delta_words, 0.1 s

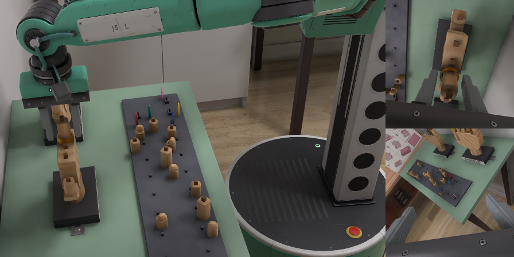R -66 526 1306, -24 55 -80, -80 36 49, 110. L -238 631 794, 0 100 0, -98 0 -20, 38. Base. Camera 787, 0 62 79, 100 0 0

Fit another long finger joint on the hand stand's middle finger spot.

L up 24 tipaway 0
